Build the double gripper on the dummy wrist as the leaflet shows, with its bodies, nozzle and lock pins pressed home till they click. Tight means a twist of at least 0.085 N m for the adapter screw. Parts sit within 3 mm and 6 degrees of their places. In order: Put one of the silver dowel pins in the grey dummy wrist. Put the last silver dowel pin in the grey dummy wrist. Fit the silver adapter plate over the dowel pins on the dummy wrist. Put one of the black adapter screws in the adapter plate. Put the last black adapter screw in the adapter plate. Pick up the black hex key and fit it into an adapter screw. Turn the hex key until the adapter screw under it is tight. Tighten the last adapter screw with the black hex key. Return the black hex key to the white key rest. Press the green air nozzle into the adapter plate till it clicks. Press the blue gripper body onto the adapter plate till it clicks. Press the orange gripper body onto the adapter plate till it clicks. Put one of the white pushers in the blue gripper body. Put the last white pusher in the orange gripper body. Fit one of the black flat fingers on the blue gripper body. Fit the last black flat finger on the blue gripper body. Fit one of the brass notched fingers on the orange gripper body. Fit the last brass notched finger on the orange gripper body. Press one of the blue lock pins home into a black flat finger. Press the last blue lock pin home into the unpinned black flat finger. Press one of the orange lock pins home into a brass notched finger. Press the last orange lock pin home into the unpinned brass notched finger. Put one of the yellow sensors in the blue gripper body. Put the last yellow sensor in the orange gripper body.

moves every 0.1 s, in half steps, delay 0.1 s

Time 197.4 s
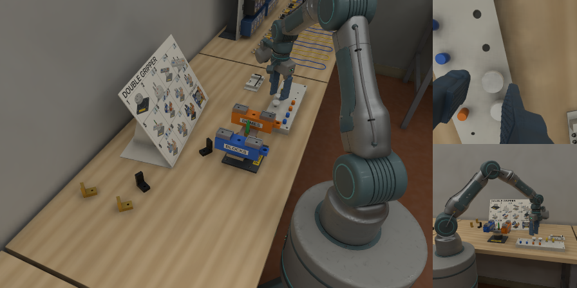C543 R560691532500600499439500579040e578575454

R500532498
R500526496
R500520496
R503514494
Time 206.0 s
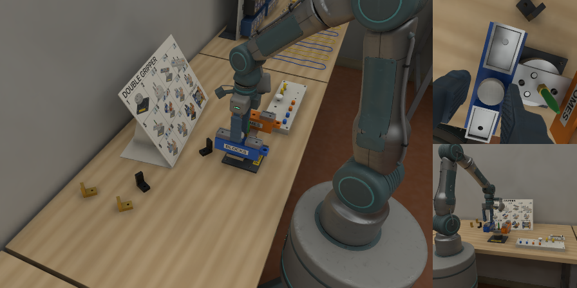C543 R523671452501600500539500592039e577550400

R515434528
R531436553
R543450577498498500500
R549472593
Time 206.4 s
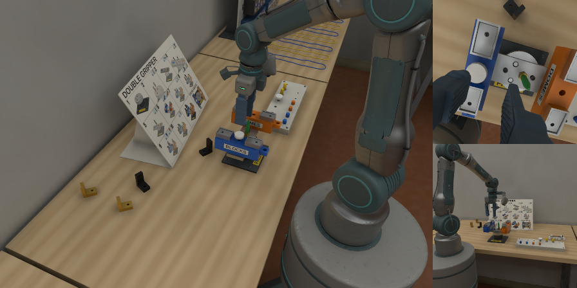C543 R527660460500600500539500592039e581549398

R552488600500500500500
R554500602
R554506600
R554516600
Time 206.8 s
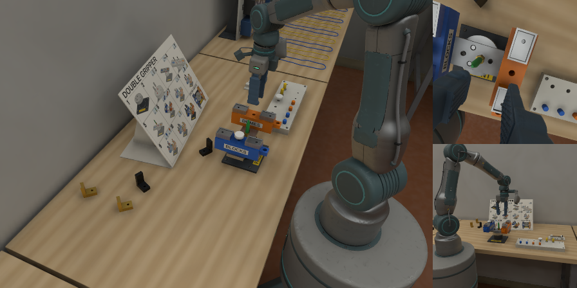C543 R537658481500600498539502592039e580550407

R554520600
R553526598
R551530595
R551534595
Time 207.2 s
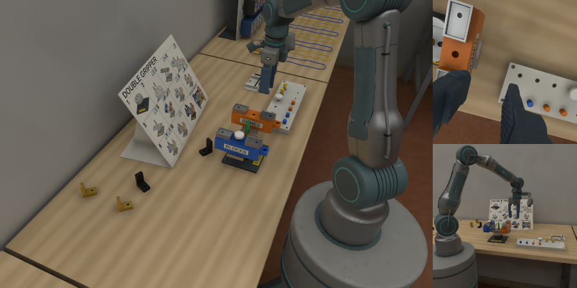C543 R548663502500600498539502592039e578555422

R551538595
R549544593
R547548589
R546554587
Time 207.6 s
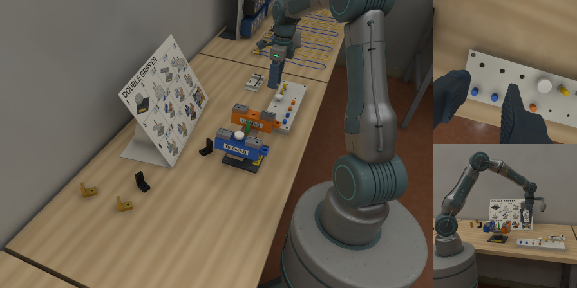C543 R559672525500600498539502592039e579566442

R544560583
R539572572
R532578559
R521572536
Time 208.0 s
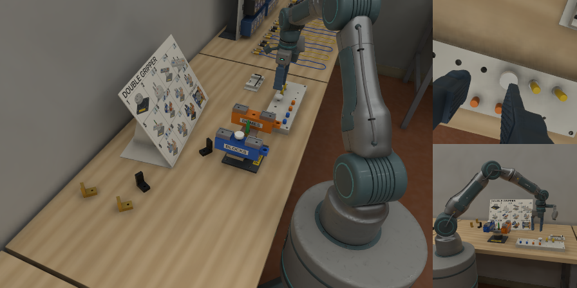C543 R566685539500600498539502592039e581576454

R509556515
R502532502
R500510498
hold
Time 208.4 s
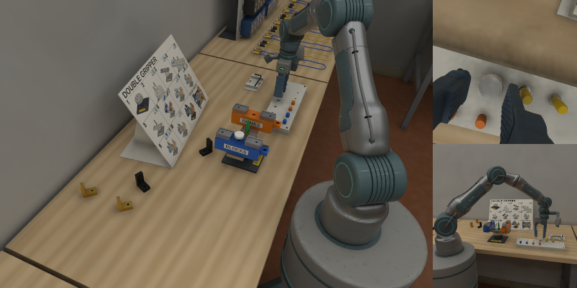C543 R568695543500600499539501592039e581583461

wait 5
R500496496
hold
hold
hold
R500508498502498500500
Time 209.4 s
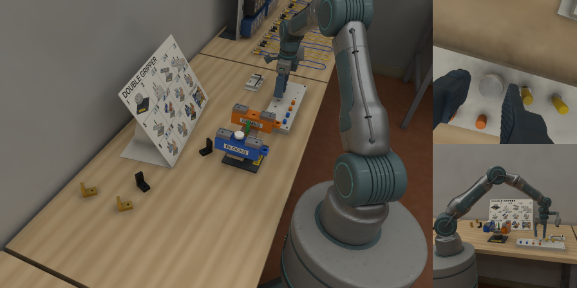C543 R568695543500600499539501592039e581583461

R500518498
R500524496
R498522496
R499516494
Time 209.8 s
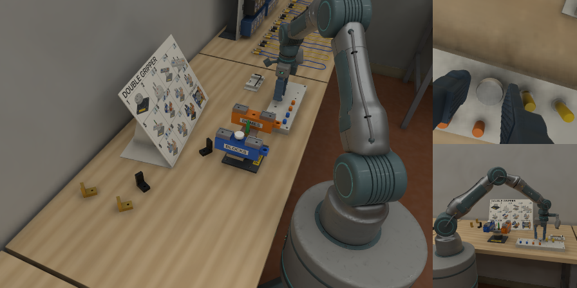C543 R568699543500600500538500592039e581584462

R499510492
hold
hold
hold
R498498496500500500461
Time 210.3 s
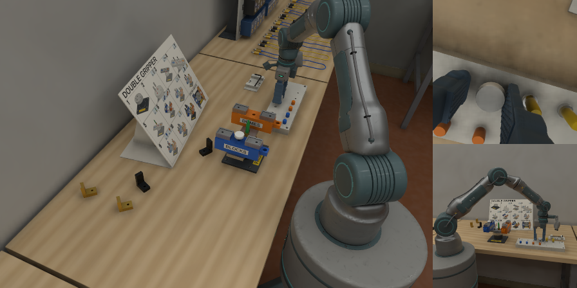C543 R568701542500600500538500592039e581585463

hold
hold
hold
hold
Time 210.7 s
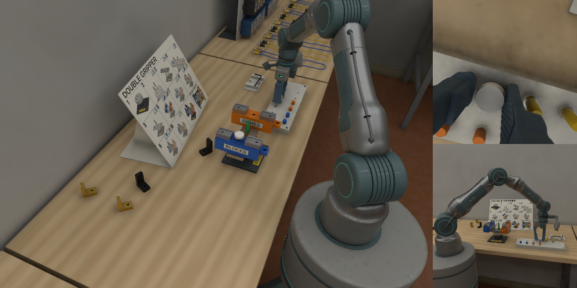C543 R568701542500600500538500592029e581585463

hold
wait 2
R502488498
R500478498
R500468498
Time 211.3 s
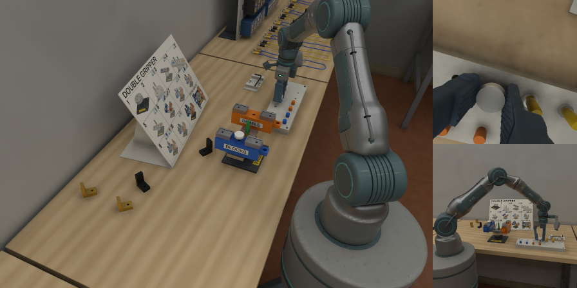C543 R568700542500600499538501592028e581585463

R500462496500500500500
R495444487
R486424475
R475410453
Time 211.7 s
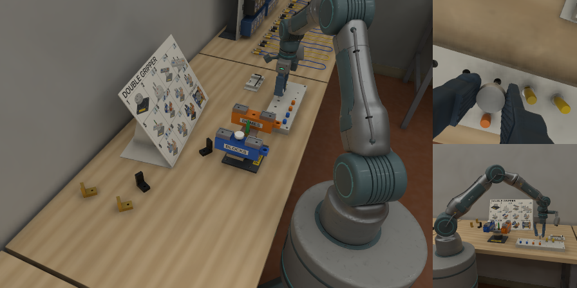C543 R567691541500600500538500592028e581581460

R466412436
R460420422
R456430417
R452438413
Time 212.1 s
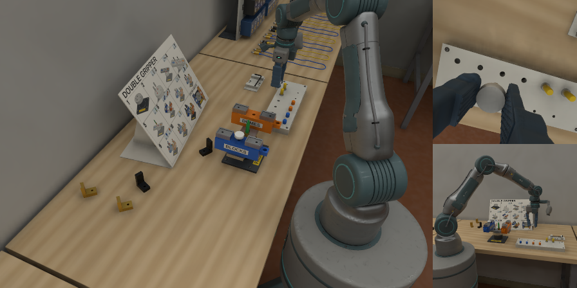C543 R560674527500600500538500592028e580569446

R451444409
R449450405
R447458402
R446468400498502502500
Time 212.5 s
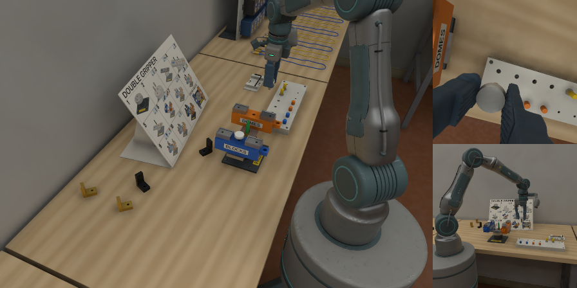C543 R548662506500600500538499592028e578557425

R444482400
R449504406
R456526419498500500500
R473544449
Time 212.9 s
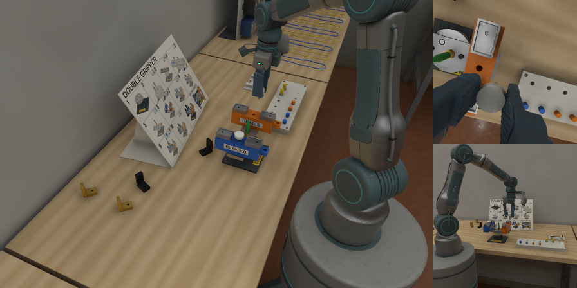C543 R539662489500600500539500592028e578553415

R488548477
R499532494
hold
hold
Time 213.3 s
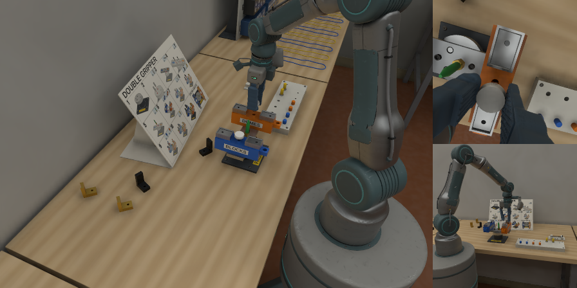C543 R536670485500600499539501592028e575553415

R500496496
hold
R500504498
R500510498
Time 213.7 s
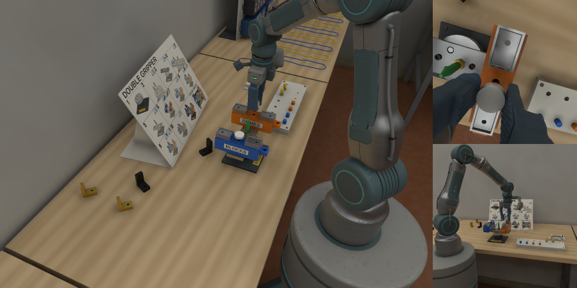C543 R536670485500600499539500592028e576553415

R500512498
R500508498
R500506496
R502504496
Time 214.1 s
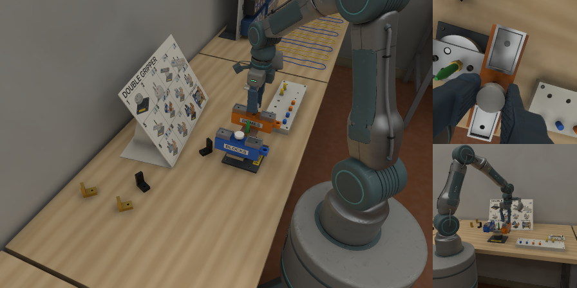C543 R536672485500600499539500592028e575554417

R500502498
hold
hold
R502498498
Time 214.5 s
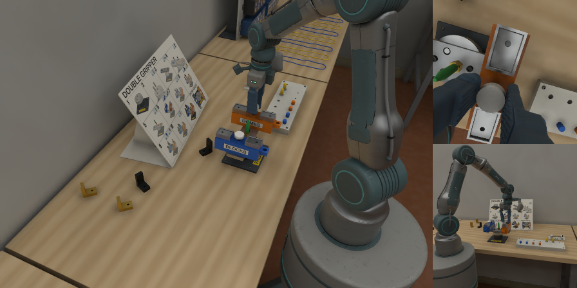C543 R536673485500600499539501592028e575554417

hold
R500504498
R500508498
R500512498
R500512498
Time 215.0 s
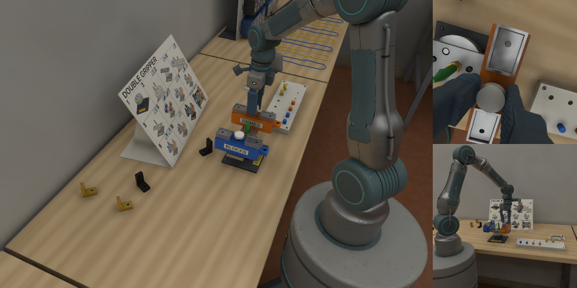C543 R536674485500600499539501592028e574554418

hold
hold
hold
R500498498500500500511
hold
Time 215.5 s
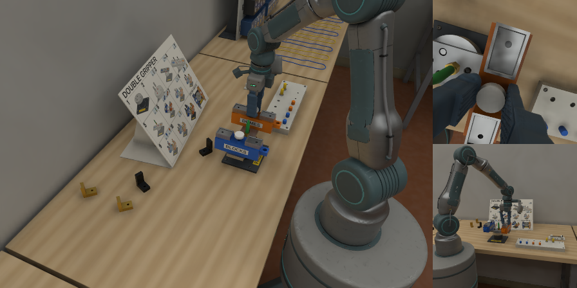C543 R536676485500600499539501592028e574555419

hold
hold
hold
R502496498
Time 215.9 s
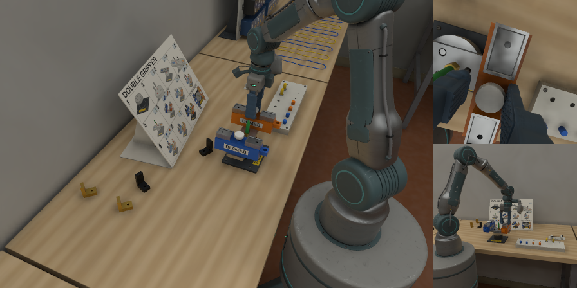C543 R536676485500600499539501592039e574555419

R502498500
R502498500
hold
hold
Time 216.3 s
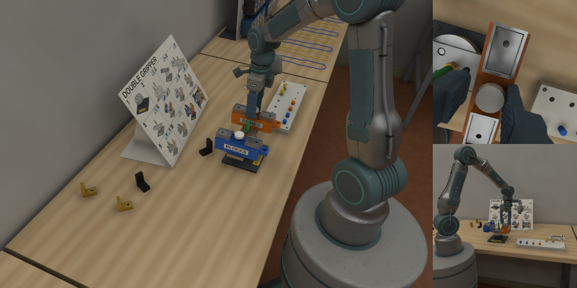C543 R536676485500600499539501592039e574555419

R500488496
R500480496
R500474498
R498468498
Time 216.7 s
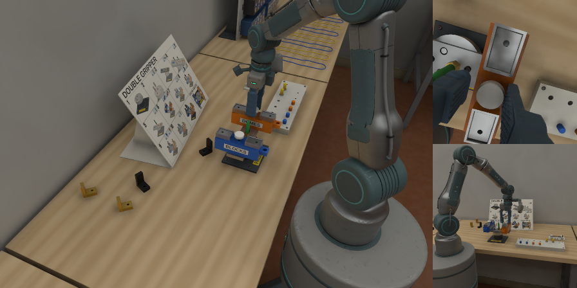C543 R536674485500600499539501592039e574555418

R490450495500494498500
R479432488502484496500
R456424480505470492500
R434426473505456488500
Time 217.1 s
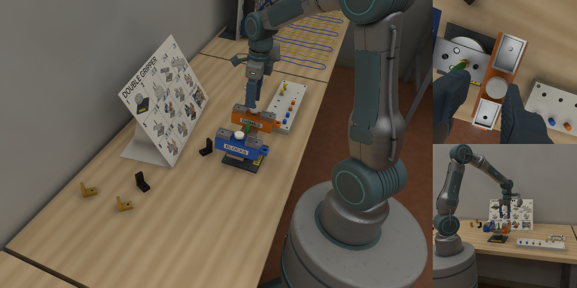C543 R533663484502600500532499595039e576553414

R415440467506444484500
R407460465504438482500
R403488462502436480500
R403514464500438480500
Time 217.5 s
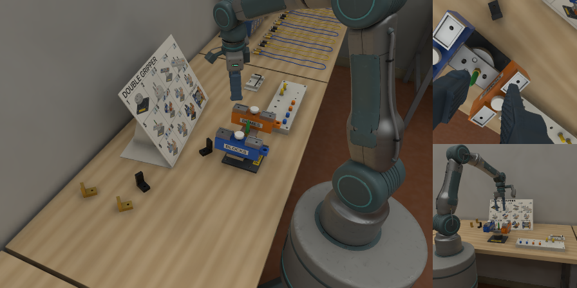C543 R515652477512599507491494599039e570553409

R413546467500444482500
R428570473499452486500
R448590479499464490500
R463600484499474492500
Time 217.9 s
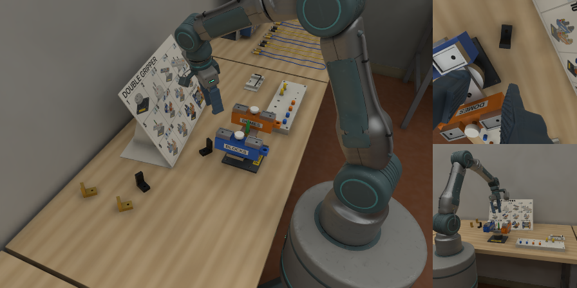C543 R498663471521597514453498588039e556558412

R477604490498484496500
R486596495498492498500
R496576498
R500556498500498502500
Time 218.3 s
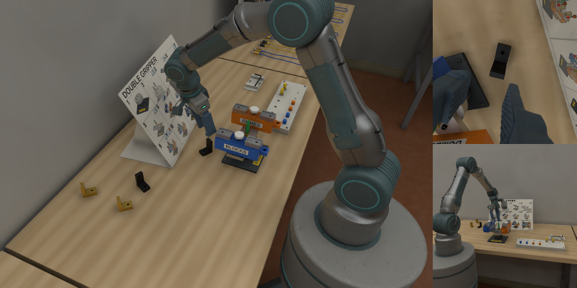C543 R493684470524596515444501583039e544566417

R502528498
hold
hold
hold
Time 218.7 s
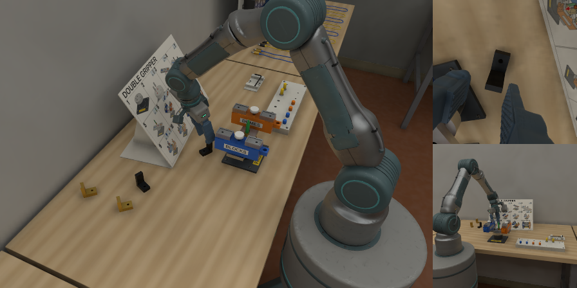C543 R493690469523596515444501583039e541568419

hold
R502498500
hold
R504498500
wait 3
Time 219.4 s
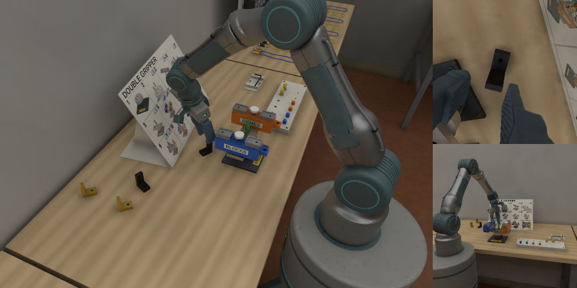C543 R493690470523596515444501583039e541568419

R513512507500496500495
R522528516500492500500
R521538514
R508538505
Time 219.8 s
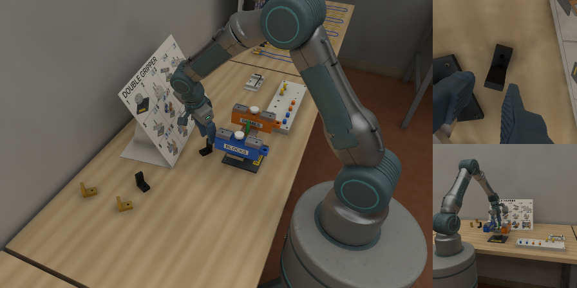C543 R496694472523596516441501581034e541569421

R502536498
R500534496
R502526498
R502522498
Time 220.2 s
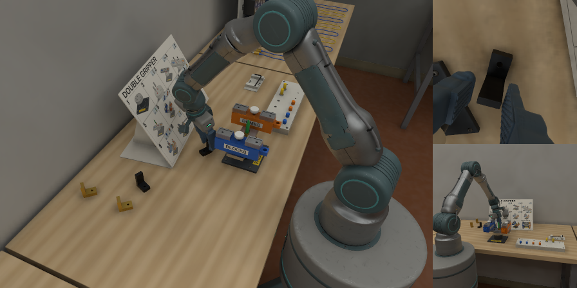C543 R496703472523596516441501581034e537573424

R502514496
R505510494
R505504494
hold
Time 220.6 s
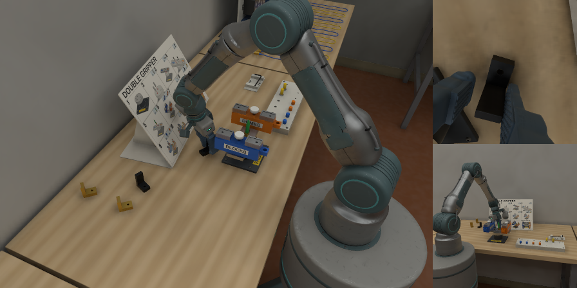C543 R497705472523596516441501581034e536574424

hold
hold
R502498500500500500466
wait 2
R500498498
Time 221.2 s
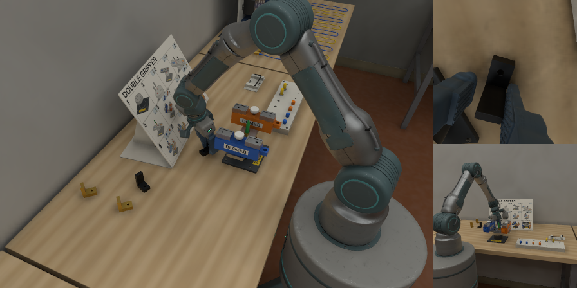C543 R497705472523596516441501581025e536574424

hold
hold
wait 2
R502486498
R502470498
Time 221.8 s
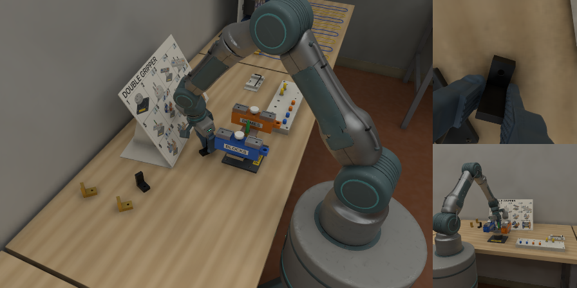C543 R497705472523596516441501581023e536574424

R502446498
R502426498
R504402496500504500500
R504384496500508500500
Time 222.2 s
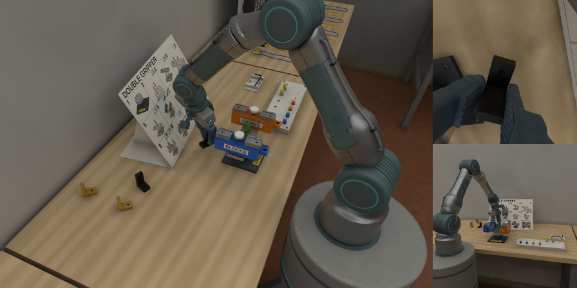C543 R497694471523596516441500581023e541569421

R509376493500512500500
R513376489498518502500
R520376482498530502500
R527382475498542502500
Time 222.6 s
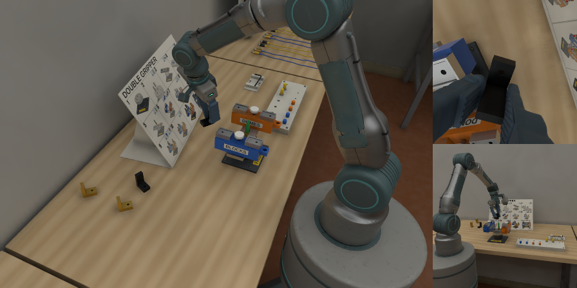C543 R499668469523597513450500587023e551561414

R535404467498556502500
R542434460498566502500
R547474456498572500500
R547510456498572496500
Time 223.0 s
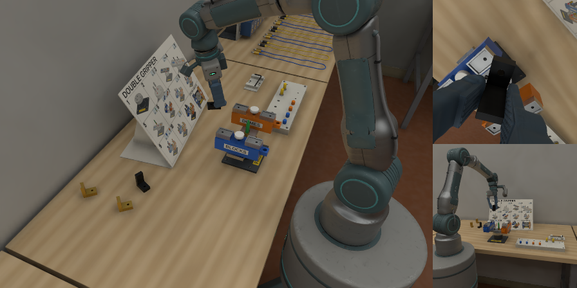C543 R506651462524597503489500599023e561555408

R544544460497568494500
R538564466497560494500
R524566476498540496500
R513552487500518498500
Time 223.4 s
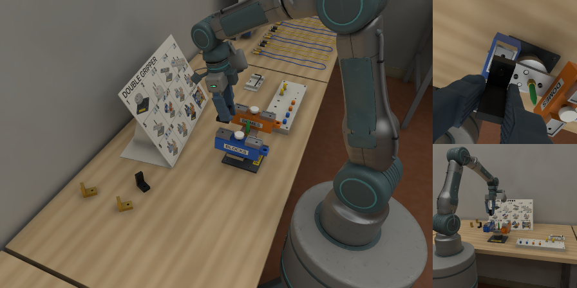C543 R515663455526596489537501593023e563555409

R505528494
hold
hold
R502496498
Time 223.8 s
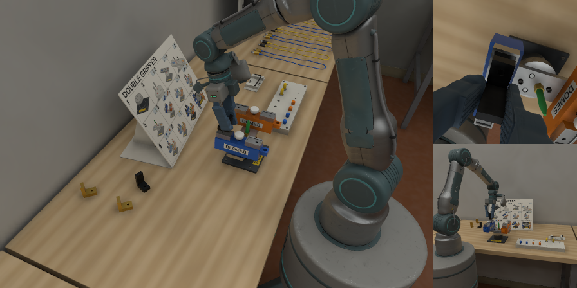C543 R515667454526596489539500592023e562555410

R502498498
R502506498500502500500
R502512498500502498500
R502512498
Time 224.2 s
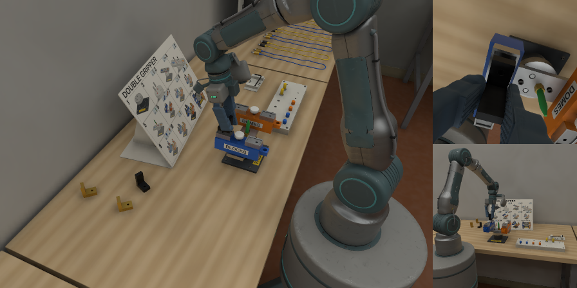C543 R515668454526596488540500592023e561555410

R500506498
R502504498
R502504498
R502504500
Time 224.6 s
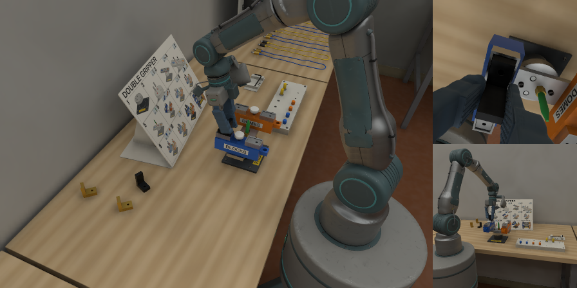C543 R515670454527596489540500592023e560556411

hold
hold
R500498498500500500510
R500498498500500500508
hold
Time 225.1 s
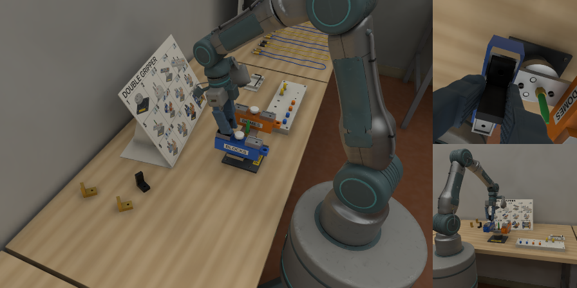C543 R515671454527596488539500592023e560556412

hold
R502498498
R504498500
R504498502
hold
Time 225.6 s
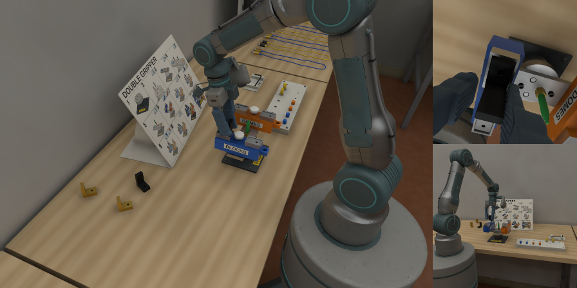C543 R515671454527596488539500592031e560556412

hold
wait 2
R502488498
R502478498
R502472498
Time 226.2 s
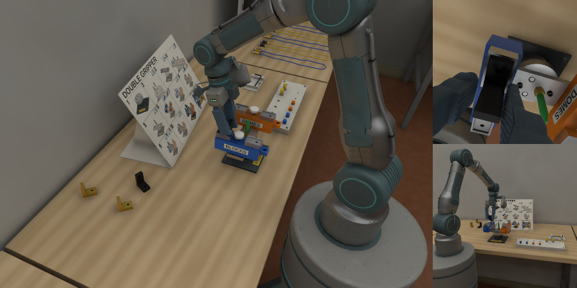C543 R516669455527596488539500592031e561556411

R502472498
R500464498
R498454498500496500500
R485444492496482504500
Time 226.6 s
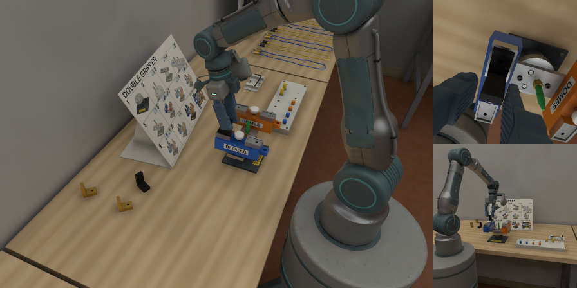C543 R515663454527596489539500592031e563555409

R467440485491466507500
R448458479489448511500
R436482474487434513500
R433502471487428513500
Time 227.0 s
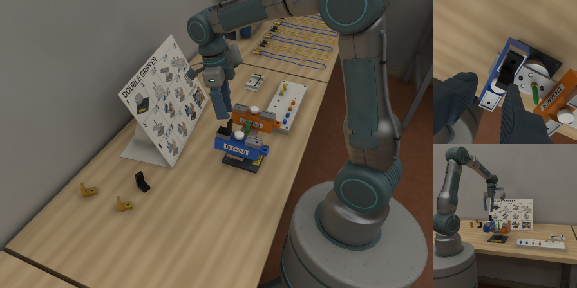C543 R507653451524597490511508599031e562554406

R431510469486428515500
R433516469488428515500
R433520471488426515500
R431524471488426515500
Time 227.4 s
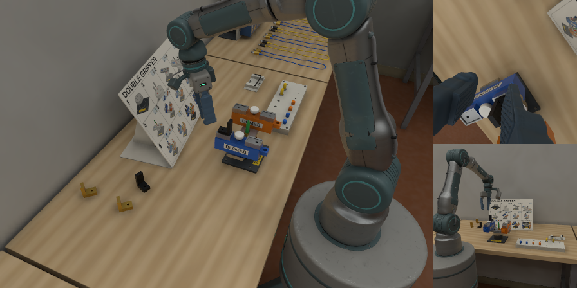C543 R495655446520598492464515592031e557556406

R431528471490428515500
R433530471493428513500
R432532473493426513500
R430536473493426513500
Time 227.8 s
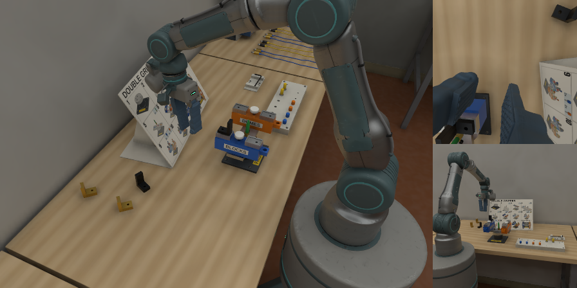C543 R480661440515599494421515559031e549559406

R431538471495426514500
R433540471497426512500
R433542471497426512500
R430546473497426512500
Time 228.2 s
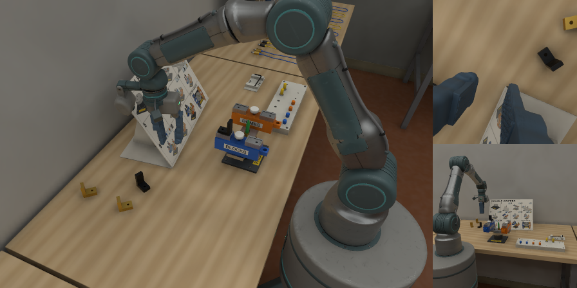C543 R465670434510599497401510509031e539565406

R432550473499426510500
R432558473499426510500
R436562474501430510500
R454558481501448508500
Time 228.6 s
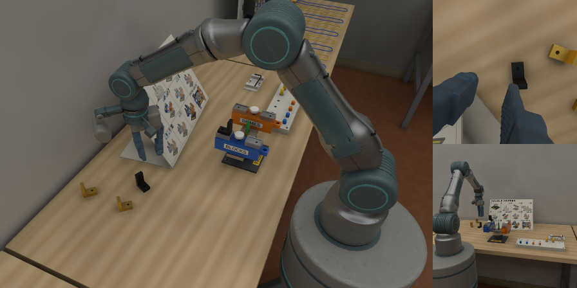C543 R450681428504600499410503456031e528572405

R471548487501466506500
R488526495500484504500
R498508500
hold
